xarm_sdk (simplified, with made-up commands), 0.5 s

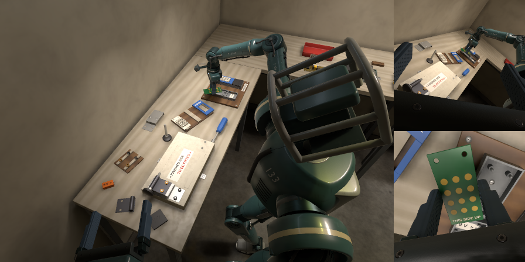R 306 -646 78, -1 0 -100, 26 -96 0, 45. L 461 228 425, 12 -99 -7, -93 -13 33, 110. Base. Camera 280 416 894, 8 -67 -74, -100 -10 -1
right.set_servo_cartesian([305.8, -646.2, 78.5, -179.9, 0.8, 15.2])
right.set_gripper_position(348)
left.set_servo_cartesian([461.1, 228.4, 425.3, 101.8, -70.0, -4.4])
left.set_gripper_position(850)
base.move(0.0, 0.0, 0.0)

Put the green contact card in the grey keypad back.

right.set_servo_cartesian([278.7, -686.5, 66.8, -180.6, 0.8, -15.1])
right.set_gripper_position(320)
left.set_servo_cartesian([460.9, 228.3, 425.4, 101.8, -70.1, -4.4])
base.move(-0.2, 0.0, 0.0)
